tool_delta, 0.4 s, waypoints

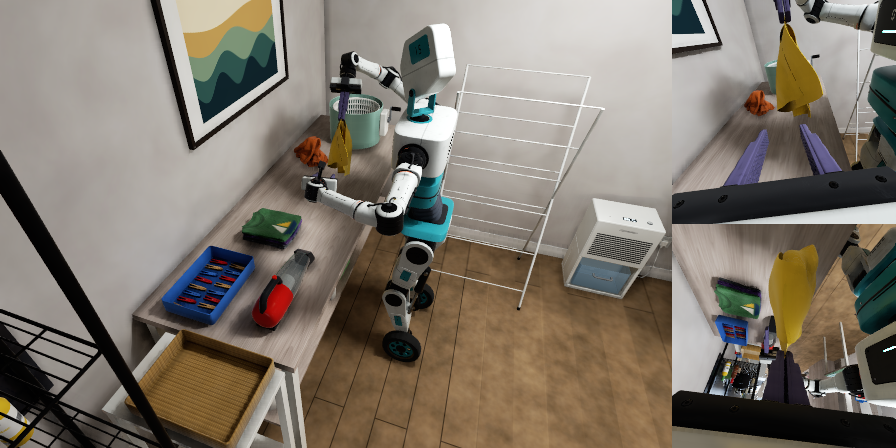R 20 688 1572, -14 67 -73, 98 0 -20, 2. L -47 861 1388, 12 34 93, 99 3 -14, 54. Base. Camera 1111, 0 62 78, 100 0 0

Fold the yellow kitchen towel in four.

R500500500500500500502 L498502520513511496500 B500500500
